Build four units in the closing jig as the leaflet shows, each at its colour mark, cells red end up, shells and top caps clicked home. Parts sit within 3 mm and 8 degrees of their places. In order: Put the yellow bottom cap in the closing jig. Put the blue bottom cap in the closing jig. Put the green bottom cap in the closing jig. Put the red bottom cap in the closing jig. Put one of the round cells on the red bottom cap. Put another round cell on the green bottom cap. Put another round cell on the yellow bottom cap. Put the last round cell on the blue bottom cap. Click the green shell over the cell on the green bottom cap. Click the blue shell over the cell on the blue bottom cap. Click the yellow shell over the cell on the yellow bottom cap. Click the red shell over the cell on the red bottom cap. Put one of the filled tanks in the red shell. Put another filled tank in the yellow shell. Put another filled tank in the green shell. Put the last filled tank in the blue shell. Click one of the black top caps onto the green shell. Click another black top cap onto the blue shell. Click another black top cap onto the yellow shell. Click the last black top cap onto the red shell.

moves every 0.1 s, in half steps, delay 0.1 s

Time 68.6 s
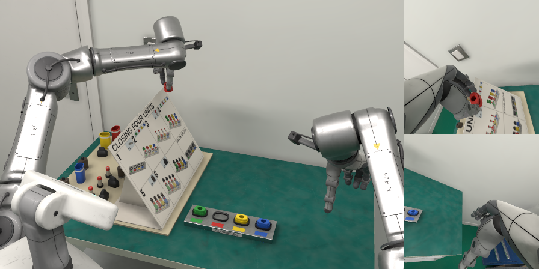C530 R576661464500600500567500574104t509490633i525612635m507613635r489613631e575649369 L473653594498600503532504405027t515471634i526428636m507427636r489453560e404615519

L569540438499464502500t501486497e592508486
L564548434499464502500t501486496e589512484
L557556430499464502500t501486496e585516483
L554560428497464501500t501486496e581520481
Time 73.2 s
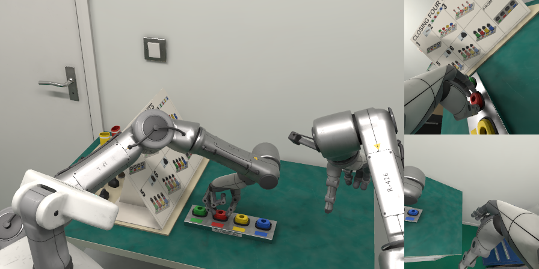C530 R577660464500600500567500574104t509490633i525612635m507613635r489613631e575649369 L513729531490599486596506473027t515471634i525428636m507429635r489453560e466646506

Lt499487497
Lt499492498i500504499m500503499
L498504499t500499500i500501500m500501500
Lt500501500i500499500m500499500
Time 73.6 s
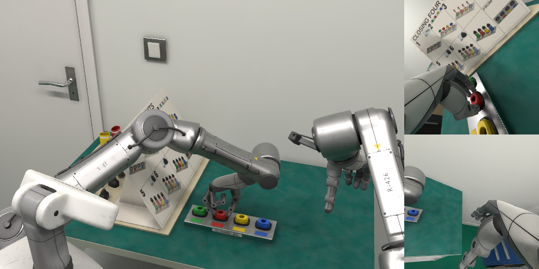C530 R577660464500600500567500574104t509490633i525612635m507613635r489613631e575649369 L514729531490599486596506473027t515472634i526428636m507429635r489453560e466646506

hold
Li500499500m500498501
Lt500501500i500498500m500498501
L492494502t499504500i499495500m500494501
L486472507498502499500t499508500i499491500m500489501r500502505
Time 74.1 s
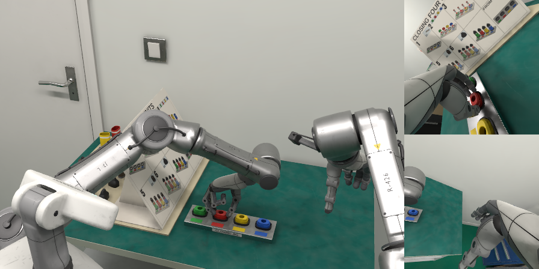C530 R577661464500600500567500574104t509490633i525612635m507613635r489613631e575649369 L514729531490599486596506473031t515474634i526425636m507428635r489453560e466646506

L473446516500508500500i500494500r500503507
L456428527501514498500t499503500m500496500r500503507
L445420533502520497500r500501506e446436513
L441420536502524497500t500499500i500501500m500501500e440434508
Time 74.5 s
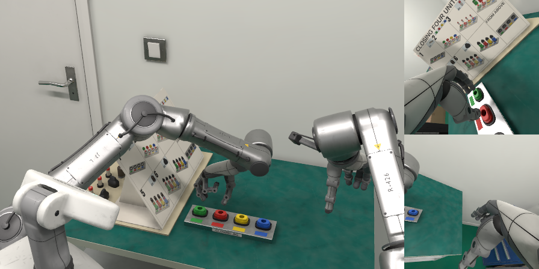C530 R577660464500600500567500574104t509490633i525612635m507613635r489613631e575649369 L507717536490599487594505465046t513480634i525418636m507418636r489456568e459637508

L442420538503526499500
L441420540503528499500r500500501
L439422539504530498500
L436422540502534497500
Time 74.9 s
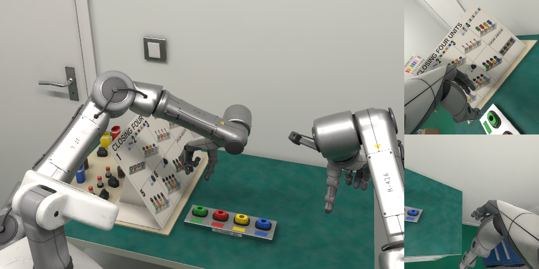C530 R577661464500600500567500574104t509490633i525612635m507613635r489613631e575649369 L495700545490599491584504447044t514480634i525419636m507419636r489456571e443623510

L433422540502534497500
L433422540502534497500
L436426540502536497500e407470504
L436430540502534497500
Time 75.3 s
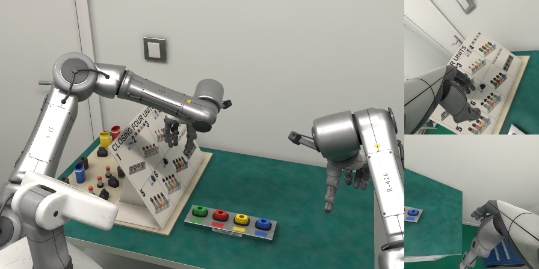C530 R576660464500600500567500574104t509490633i525612635m507613635r489613631e575649369 L481683554491599495567502426044t514479634i525419636m507419636r489456571e421613513

L433432537502534497500
L432432539502536497500
L426436540502536497500
L422442543501534496500e396512502
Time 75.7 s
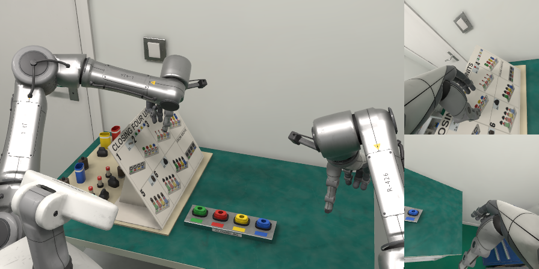C530 R576660464500600500567500574104t509490633i525612635m507613635r489613631e575649369 L466668563492600498545502411044t514479634i525419636m507419636r489456571e398609514

L415450543501534496500e395520501
L408464543501534496500e391534503
L405488541501532496500e391558510
L407516537501532496500e393576514
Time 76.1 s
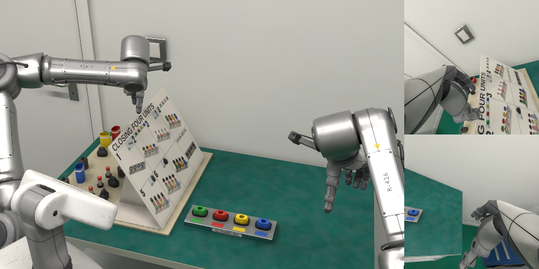C530 R576660464500600500567500574104t509490633i525612635m507613635r489613631e575649369 L448659573496600500520501402044t514479634i525419636m507419636r489456571e374614514

L414544533501530496500
L422562528499526497500
L434576524499526497500
L445586522498524496500
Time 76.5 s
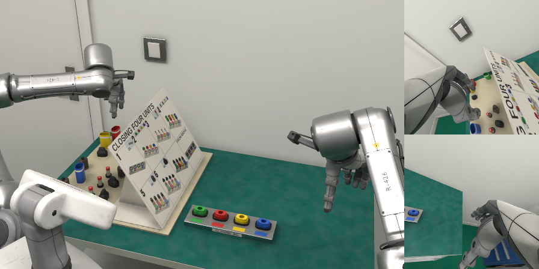C530 R576660464500600500567500574104t509490633i525612635m507613635r489613631e575649369 L430670580498600500498500400044t514479634i525419636m507419636r489456571e351631516

L451592521498520496500
L458594520499516497500
L465594518501510498500
L472596513501504498500
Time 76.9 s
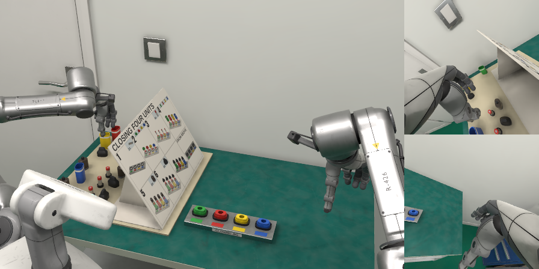C530 R576660464500600500567500574104t509490633i525612635m507613635r489613631e575649369 L420690586500600499483499401044t514479634i525419636m507419636r489456571e339644514

L480598509
L491598503
L496584499
L499562497
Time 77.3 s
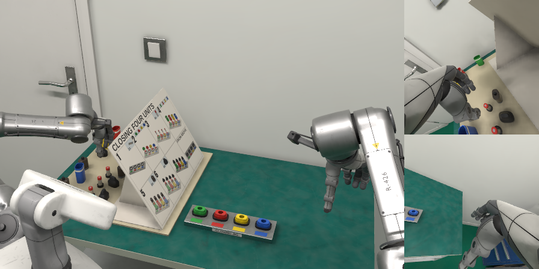C530 R576660464500600500567500574104t509490633i525612635m507613635r489613631e575649369 L416712588500600499482499402044t514479634i525419636m507419636r489456571e336649513

L499538497
L499516497
L501502498
L501498498
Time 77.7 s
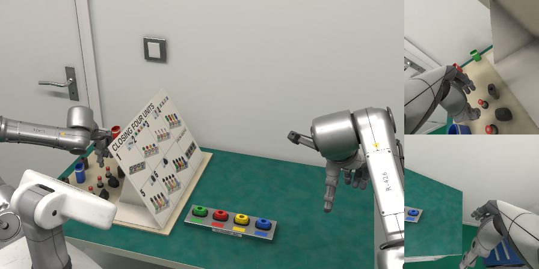C530 R576660464500600500567500574104t509490633i525612635m507613635r489613631e575649369 L416719588500600500482500402044t514479634i525419636m507419636r489456571e337650514

hold
L499498497
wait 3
L502496497
L503496495
hold
hold
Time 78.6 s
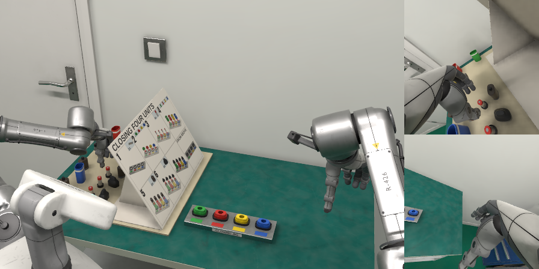C530 R576660464500600500567500574104t509490633i525612635m507613635r489613631e575649369 L417719587500600500482500402044t514479634i525419636m507419636r489456571e337650515

hold
L501518498t500497500i500504500m500504500e506508509
L502538497t501495500i500506500m500505500
L499542497i500506500m500506500
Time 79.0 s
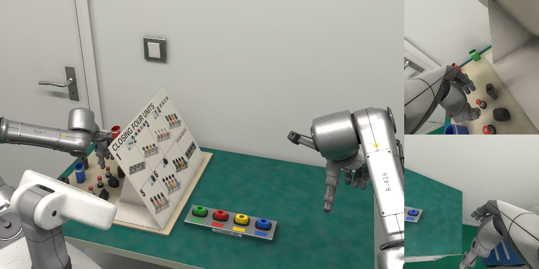C530 R576660464500600500567500574104t509490633i525612635m507613635r489613631e575649369 L417722587500600500482500402041t514478634i525422636m507421636r489456571e337650515

L501530498t501496500i500504500m500505500
L502514497t500499500m500501500
L501502496t500495499i500504499m500503499r500500499
Lt500499500i500501500m500501500r500500501
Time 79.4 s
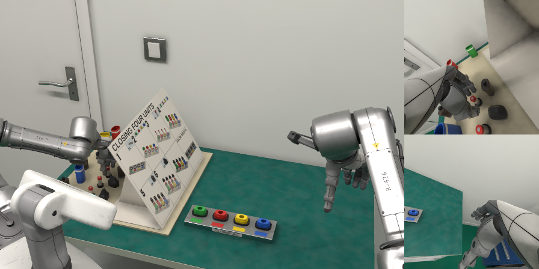C530 R576660464500600500567500574104t509490633i525612635m507613635r489613631e575649369 L417728587500600500482500402032t515474634i525427636m507426636r489456571e339651517

Lt500499500m500501500
Li500501500m500501500r500500501
L500498500t500497500i500505500m500504500
L500500500502500501500t501496500i500506500m500505500
Lt501496500i500505500m500505500
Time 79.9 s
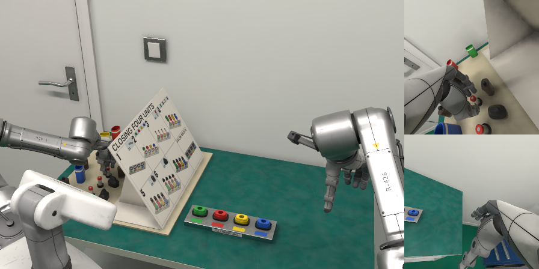C530 R576660464500600500567500574104t509490633i525612635m507613635r489613631e575649369 L417728587500600500482500402027t515472634i525430635m507428635r489456572e339651517

Lt501496500i500506500m500505500
Li500506500m500505500
Lt500497500i500506500m500505500
Lt501497501i500506500m500505500
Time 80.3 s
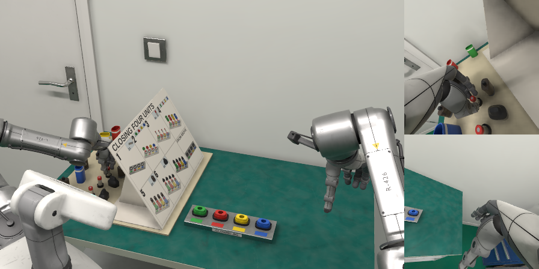C530 R576660464500600500567500574104t509490633i525612635m507613635r489613631e575649369 L417729588500600500482500402015t516467634i526437636m507435635r489456572e339651517

Lt501496501i500506500m500505500
Lt501495500m500505500
L499498497t500497499m500501499
L499496497t501493497i499504498m500503498r500500499
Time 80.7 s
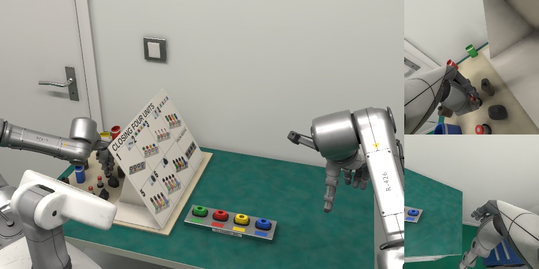C530 R576660464500600500567500574104t509490633i525612635m507613635r489613631e575649369 L417728588500600500482500402007t516464635i526443636m507440636r489456572e339651517

L499486497t501488496i498506497m500505497r500500497
L499474497t501485496i498507497m500506497
L496458495t501490498i499504499m500505498r500500497
L490444493t501491498r500500497
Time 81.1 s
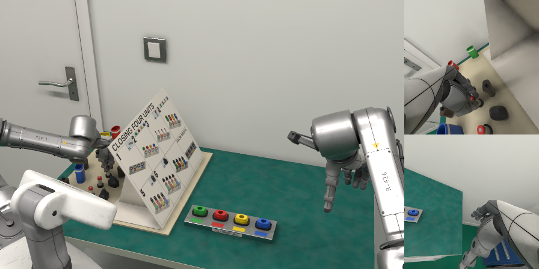C530 R576660464500600500567500574104t509490633i525612635m507613635r489613631e575649369 L417726588500600500482500402005t516463634i526444636m507440635r489456569e338651516

L484424492t500491498i499505498r500500497
L478406490499498502500t501491497m499506497r500500497
L476396489t501489497i498506498r500499497
L476392489t501488496i498506498m499507497r500499497
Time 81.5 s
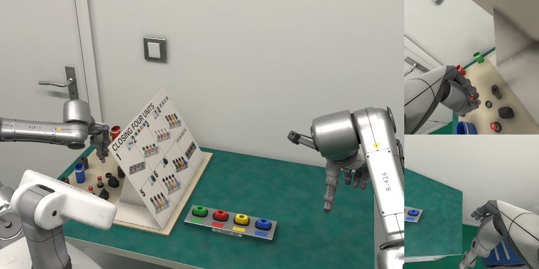C530 R576660464500600500567500574104t509490633i525612635m507613635r489613631e575649369 L414710586500600500483500401005t516463635i526444636m507440636r489456566e333651512

L479390489t501488496r500499497
L485392486t501488496r500499497
L492392483t501488496
L500392481500498500500t501488496m500507496r500499499
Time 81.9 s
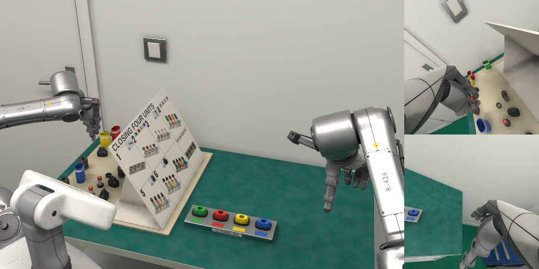C530 R576660464500600500567500574104t509490633i525612635m507613635r489613631e575649369 L409687584500600500483500401004t516462634i526444636m506440636r489455562e331651509

L512394477t500488496r500499499
L529396471501498503500t500488496
L549410465501496503500t500488496m500507497
L568428461502496501500t500488496e556450524
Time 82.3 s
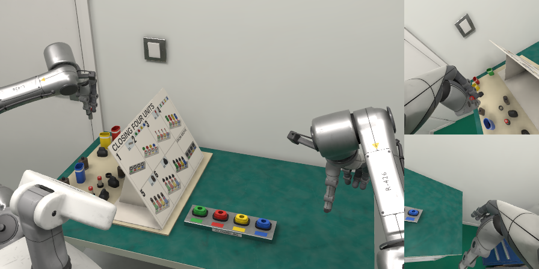C530 R576660464500600500567500574104t509490633i525612635m507613635r489613631e575649369 L412665579500600501484501401004t516462634i526444636m507440635r489454560e335646511

L586448460502496501500t500488496
L595466457502496501500t500488496
L599486457500496500500t500488496
L598498459501496498500t500488496
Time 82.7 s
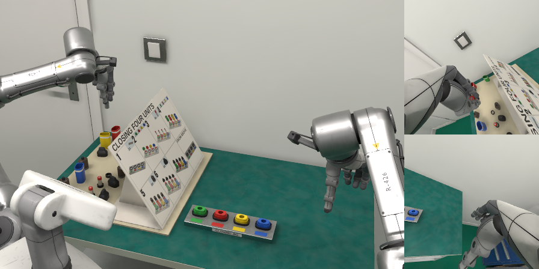C530 R576660464500600500567500574104t509490633i525612635m507613635r489613631e575649369 L429653571499600502487502401004t516462634i526444636m507440635r489454560e347636516

L598508459503496499500t500488496
L595514459t500488496e575464517
L595522459501498498500t500488496e577466514
L597528458504496498500t500488496e581472515
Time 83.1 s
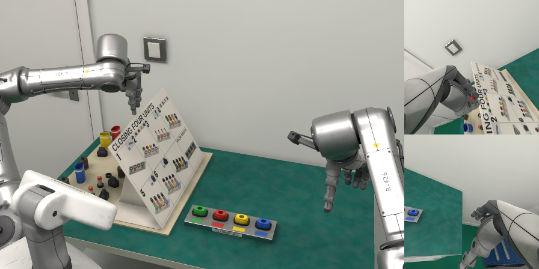C530 R576660464500600500567500574104t509490633i525612635m507613635r489613631e575649369 L451655562499600503490503401004t516462634i526444636m507440635r489454560e362628520

L594534458t500489496e584478514
L590538461501498498500t500489496
L586546460501498498500t500488496
L584552459503498499500t500488497
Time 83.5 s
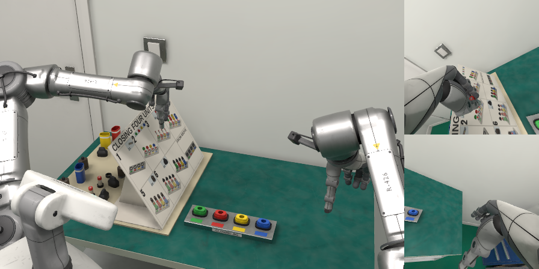C530 R576660464500600500567500574104t509490633i525612635m507613635r489613631e575649369 L472663554500600505493505400004t516462634i526444636m507440635r489454560e380622522

L579556459503496499500t500488497
L574560460t500488497e585500505
L570564462501498498500t500488496
L566568462504498498500t500488496
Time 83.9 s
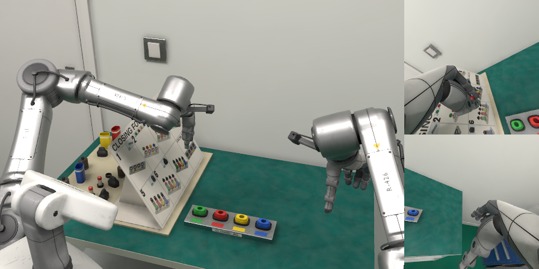C530 R577660464500600500567500574104t509490633i525612635m507613635r489613631e575649369 L490675545499600506495506400004t516462634i526444636m507440635r489454560e399622524

L564574460t500488496
L560580463501498498500t500489496
L553584466t500489496e581532500
L546584470501498498500t500489496e575534499
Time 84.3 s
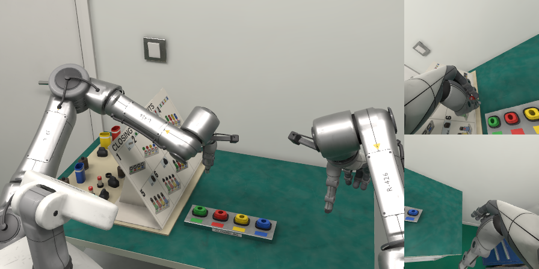C530 R577660464500600500567500574104t509490633i525612635m507613635r489613631e575649369 L505692537499600508497508400004t516462634i526444636m507440635r489454560e417626525

L534586474t500488496e563542503
L521586483501500498500t499488497
L508568491t499488497
L501544498t499488496
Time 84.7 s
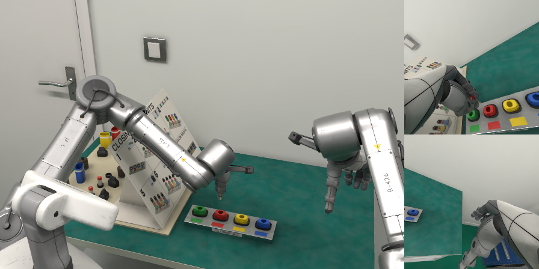C530 R577661464500600500567500574104t509490633i525612635m507613635r489613631e575649369 L513711531499600509498509400004t516462634i526444636m507440635r489454560e431635525

L497524501t499488496
L496512499t499488496
Lt499489496m499508496
Lt499489496
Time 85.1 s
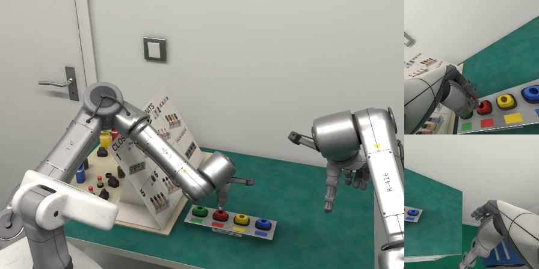C530 R577660464500600500567500574104t509490633i525612635m507613635r489613631e575649369 L514718531500600509498509400004t516462634i526444636m507440635r489454560e433639526

Lt499489496
Lt499488497
Lt499488497m500507497
Lt499488497
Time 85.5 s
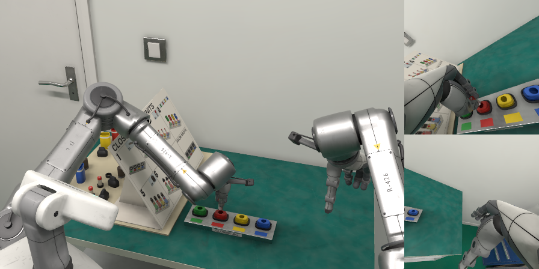C530 R577660464500600500567500574104t509490633i525612635m507613635r489613631e575649369 L514718531500600509498509400004t516462634i526445636m506440635r489454560e433639527

Lt499488497
Lt499488496
L497500501t499488496
L496500502t499488496
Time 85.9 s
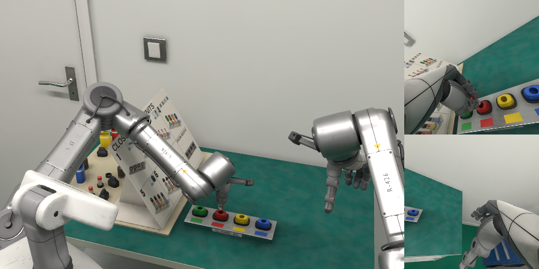C530 R577660464500600500567500574104t509490633i525612635m507613635r489613631e575649369 L514718531500600509498509400004t516462634i526445636m506440635r489454560e433639527

Lt499489496
Lt499489496
Lt499489496
Lt499488496
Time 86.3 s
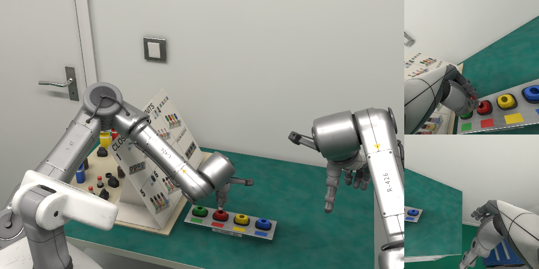C530 R577660464500600500567500574104t509490633i525612635m507613635r489613631e575649369 L513719531500600509498509400004t516462634i526445636m506440635r489454560e432639527

L498500499496500499500t499488497
L498504499487500501500t498488497
L498506499486500500500t498488497
L497506501t498488496
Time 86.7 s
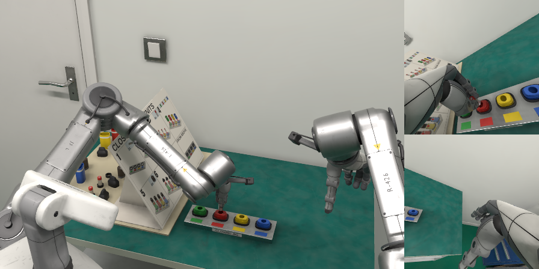C530 R577660464500600500567500574104t509490633i525612635m507613635r489613631e575649369 L514719531499600505498505400004t516462634i526445636m506440635r489454560e432639527

L497506501t498488496
L498510499500500500500t498488496m500507496
L498514499t498489496
L497516501t498489496
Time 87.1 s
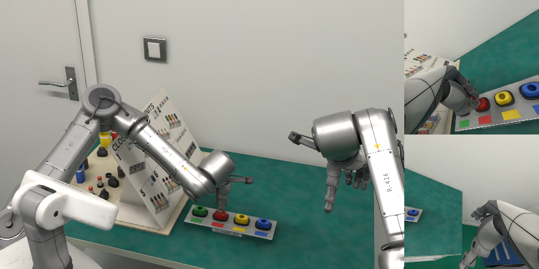C530 R577660464500600500567500574104t509490633i525612635m507613635r489613631e575649369 L514721531499600501498501400004t516462634i526445636m506440635r489454560e431641528

L496514499t498488497e507506500
L497508498t498488497
L498504499t498488496
Lt498488496
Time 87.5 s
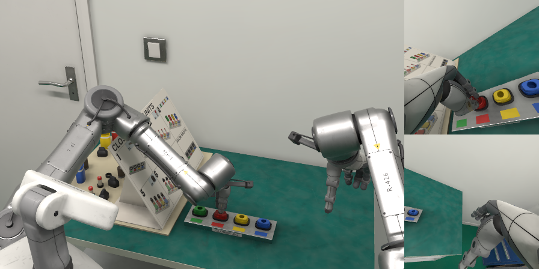C530 R577660464500600500567500574104t509490633i525612635m507613635r489613631e575649369 L514724531499600501498501400004t516462635i526445636m507440635r489454560e432642528

Lt498488496
Lt498488496
Lt498488496
Lt498488496
Lt498488496
L497500501t499494498i499502499m500504498
Lt500500501i500501500m500501500
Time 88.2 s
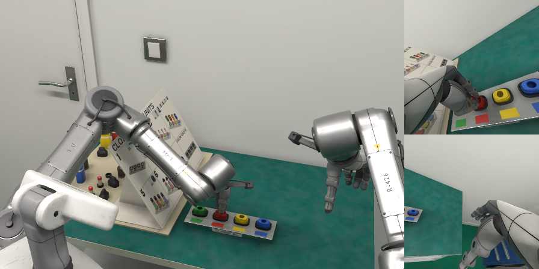C530 R577660464500600500567500574104t509490633i525612635m507613635r489613631e575649369 L514725531499600501498501400004t516462634i526445636m507440635r489454560e432642528

L498500499t500501500i500499500m500499500
L497500498
Lt500500499i500498500m500499500
Lt500501500m500499500
